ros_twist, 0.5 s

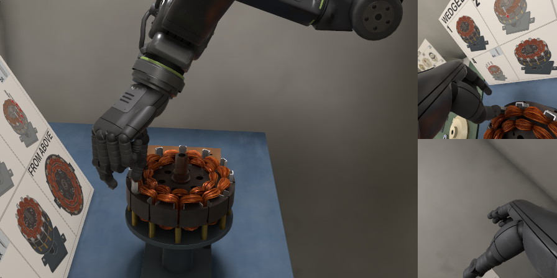R 587 -84 389, 58 81 12, 81 -59 5, 81, tips 13 -10 103, 18 89 104, 3 90 105, -11 90 102, -24 88 86. L 490 264 180, -11 10 -99, -74 -67 2, 11, tips 13 -23 104, 13 -56 105, 5 -36 62, -8 -34 55, -19 -34 48. Base. Camera 363 899 572, 3 -89 -46, -100 -7 6

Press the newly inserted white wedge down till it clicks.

right_twist: {linear: {x: 0.000, y: -0.001, z: 0.000}, angular: {x: 0.00, y: 0.00, z: 0.00}}
right_gripper: {position: 0.081}
right_thumb: {thumb_x: 0.000, thumb_y: 0.000, thumb_z: 0.000}
right_index: {index_x: 0.000, index_y: 0.000, index_z: 0.000}
right_middle: {middle_x: 0.000, middle_y: 0.000, middle_z: 0.000}
right_ring: {ring_x: 0.000, ring_y: 0.000, ring_z: 0.000}
right_little: {little_x: 0.000, little_y: 0.000, little_z: 0.000}
left_twist: {linear: {x: 0.002, y: 0.002, z: -0.013}, angular: {x: 0.00, y: 0.00, z: 0.00}}
left_gripper: {position: 0.011}
left_thumb: {thumb_x: 0.000, thumb_y: 0.000, thumb_z: 0.000}
left_index: {index_x: 0.000, index_y: 0.000, index_z: 0.000}
left_middle: {middle_x: 0.000, middle_y: 0.000, middle_z: 0.000}
left_ring: {ring_x: 0.000, ring_y: 0.000, ring_z: 0.000}
left_little: {little_x: 0.002, little_y: 0.002, little_z: 0.004}
cmd_vel: {linear: {x: 0.000, y: 0.000}, angular: {z: 0.000}}
